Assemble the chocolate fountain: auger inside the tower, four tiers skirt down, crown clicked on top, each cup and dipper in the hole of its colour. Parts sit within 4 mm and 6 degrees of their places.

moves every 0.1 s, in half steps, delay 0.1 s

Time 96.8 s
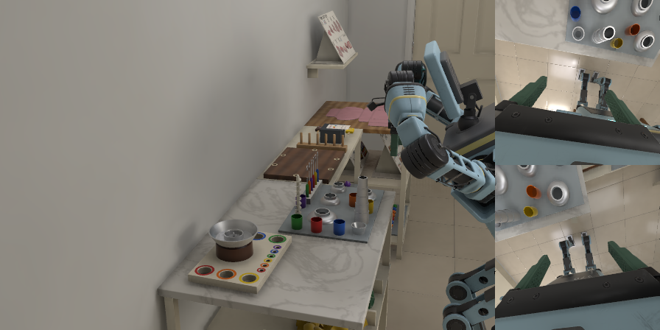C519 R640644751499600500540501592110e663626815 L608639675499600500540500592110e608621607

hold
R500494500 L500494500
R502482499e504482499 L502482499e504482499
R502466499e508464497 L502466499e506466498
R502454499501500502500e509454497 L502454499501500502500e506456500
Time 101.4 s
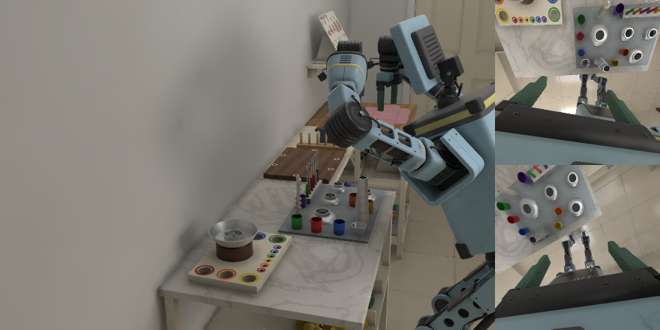C519 R617619741499600500559501580110e657601795 L568614673499600500560500580110e556597606

E561535
E546526
hold
hold
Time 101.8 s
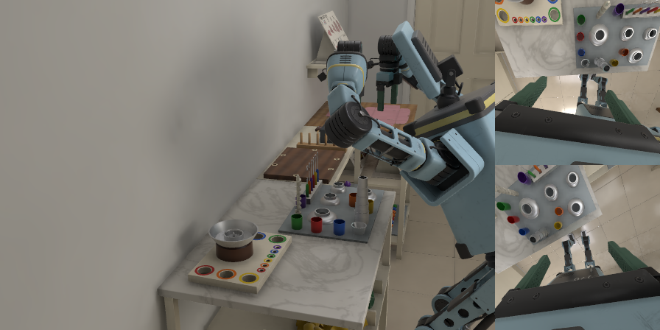C519 R617619741499600500559500580110e657601795 L568614673499600500560500580110e556597606

hold
hold
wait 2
R491500528e517496510 L492520515504498505460
R485500556e541486519 L482542530507498510460
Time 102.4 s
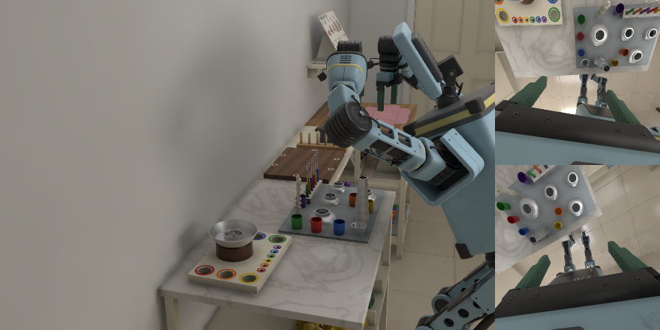C519 R617619741499600500559500580110e657601795 L568614673499600500560500580110e556597606

R495500585e567480528 L473562543508496514460
R513500596e586478531 L467572551511494518460
R538500595e599482532 L466576556514494519466
R559498587e597500534 L466576556514496521500
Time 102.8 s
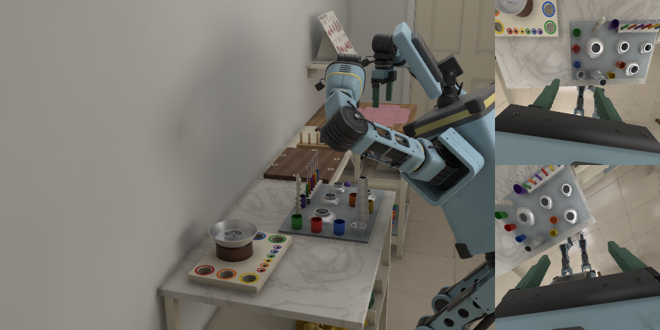C519 R616620757500600500559500580110e670598801 L562627682489599506557501582058e554601608

R570498582e589518534 L466576556514496521500
R571500579e584528530 L466578556514494521500
R569500580e589520520 L464576556514494519500
R568500576e596508509 L464576556514494519500
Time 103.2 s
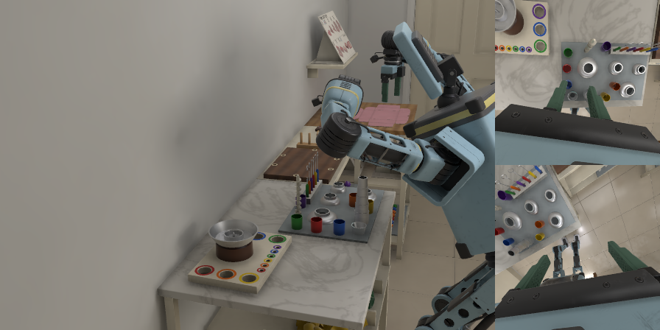C519 R628619773499600500559501581110e690601808 L556641692476596514555502584039e550606612

R560498562e582500501 L466576556514494521500
R545500547e560500497 L466576554514494521500
R522500527e532500497 L464576554514496519500
L461574551511496518500
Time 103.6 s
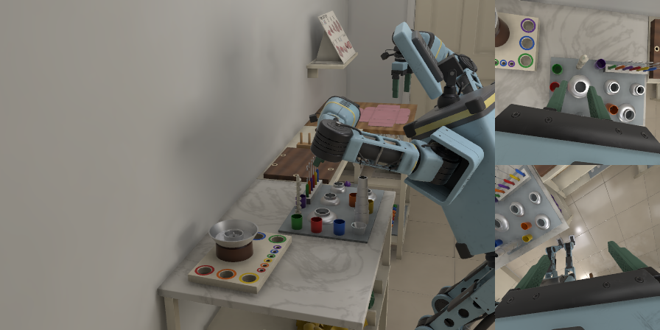C519 R643620789499600500559501581110e708602809 L548660706460589523550501586039e547612619

L462562540508496512500
L467548528506498507500
L479526514
hold
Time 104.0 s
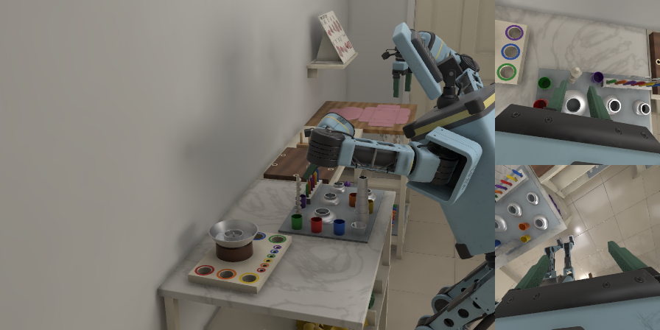C519 R643619790499600500559500580110e709602808 L540674715451583527549500587039e544619626

hold
hold
L487510500499498502500
L473522502499498504500
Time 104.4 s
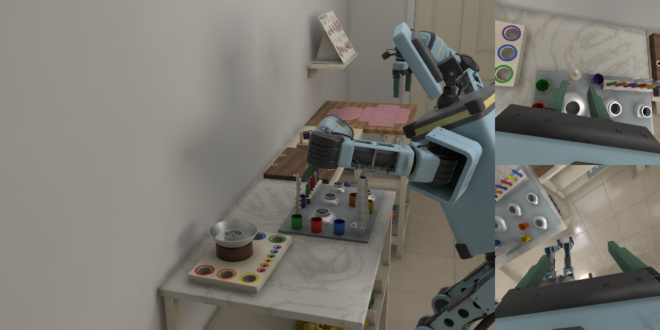C519 R643619790499600500559500580110e709602808 L539675715451583527549500587039e544620626

L467532508
L467534514e496512509
L475530514
R501500502498500501500 L484520509
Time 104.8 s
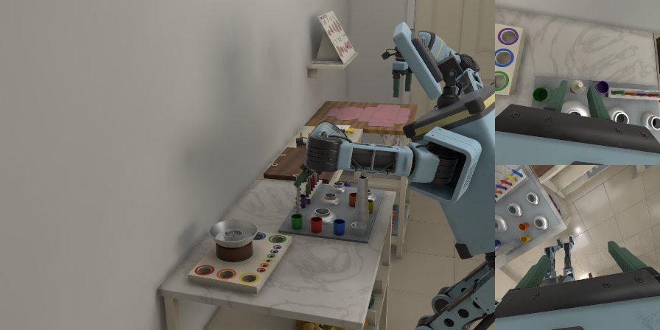C519 R643619790499600500559500580110e709601808 L532682717449582526548501588039e544623628

L493510504
L498502501
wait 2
L500500500500500500480
hold
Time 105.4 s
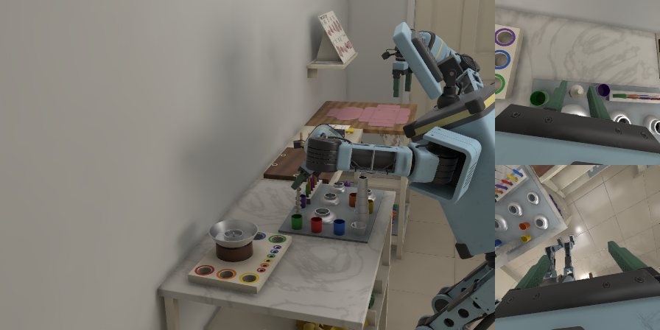C519 R643619790499600500559501580110e709602809 L530683718449582527548501588039e543624629

hold
L500500500500500500492
hold
hold
L500476500500500500504
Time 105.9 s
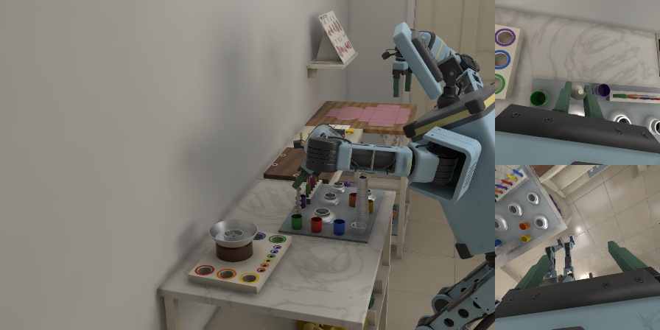C519 R643619790499600500559501580110e709602809 L530683718449582526548502588022e543624629

L500452500
R502500499 L496438495
L489438482e508468477
L468450461500496500500
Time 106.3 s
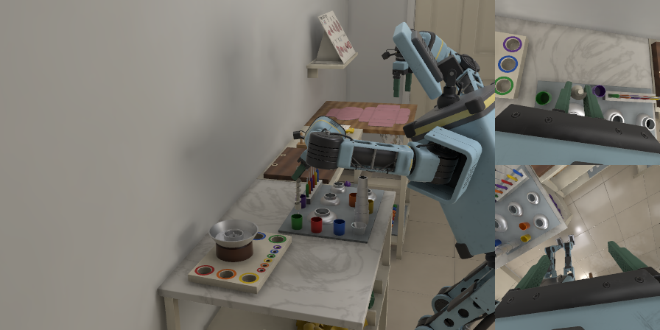C519 R644619790499600500559501580110e709602809 L530673717449582526548502588023e544621627

L451464439500494500500
L439472426500492500500
L436472423501492502500e516500425
L438474424500492500500
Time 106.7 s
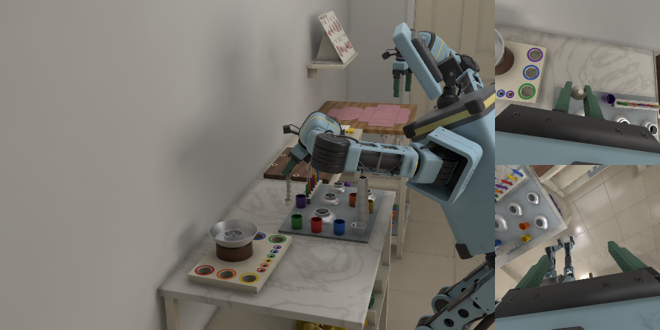C519 R644619790499600500559501580110e709602809 L519665703448582524544501590023e546619615

L438472422500492500500
L436472423500492500500
L435472421501492502500
L438472422501492502500e520504455
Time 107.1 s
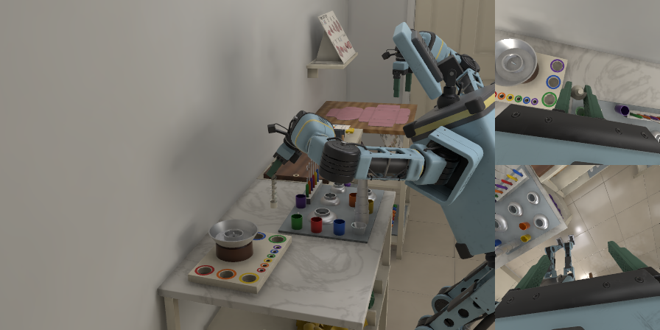C519 R644619790499600500559501580110e709602809 L505659686447582521539501592023e550620601

R500500500 L436472423500492500500e519504459
L436472423500492500500e517504466
L436474425501492502500e514508471
L436480423501492502500e514506475
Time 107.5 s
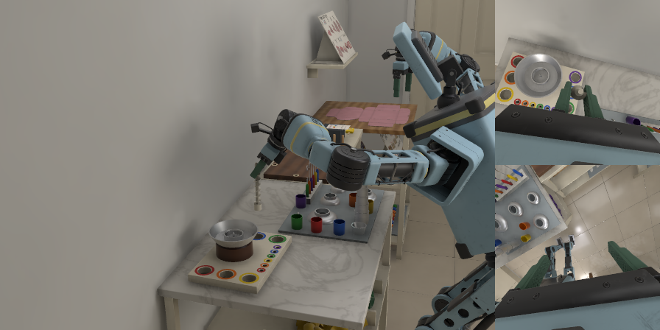C519 R644619790499600500559501580110e709602809 L491653669445582519533501594023e554621591

L435488421500492500500
L436494425500494500500
L441504432500494500500
L457518454499494502500
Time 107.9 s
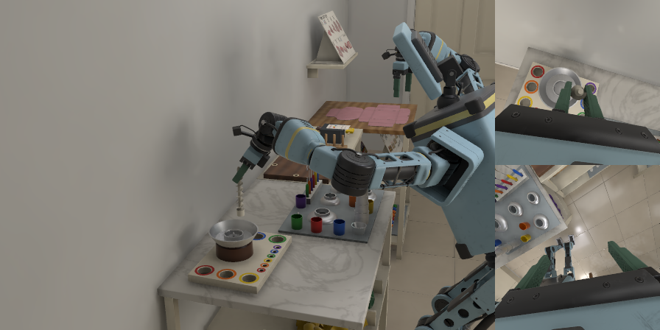C519 R644619790499600500559501580110e709602809 L477651653445582516529500596023e556623587

L476528474
L490522488
hold
hold
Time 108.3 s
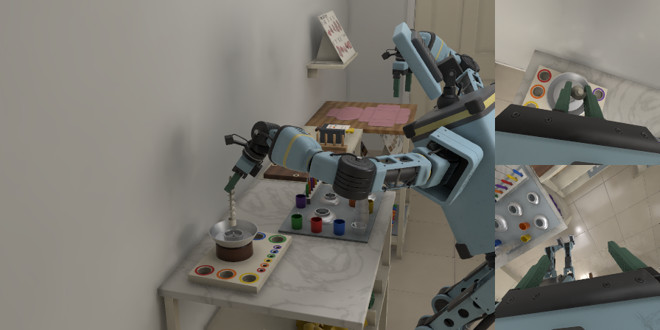C519 R643619790499600500559501580110e709602809 L473656647444581514526501596023e557625585

hold
hold
L501518496499500498500
L501536489499500496500
L499536490
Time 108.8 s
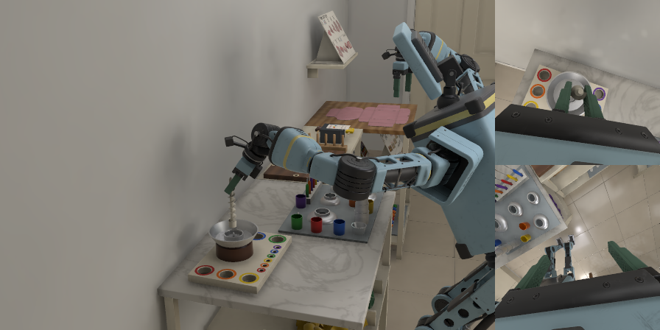C519 R644619790499600500559501580110e709602809 L473658647445582514526502596023e557626585

L499524496
L500520500
L500520500
L500518500
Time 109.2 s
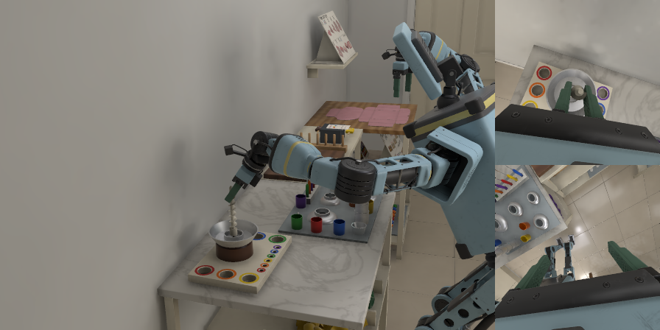C519 R644619790499600500559501580110e709602809 L473664646445582514527502596023e557628584

L500512500
L500506500
hold
hold
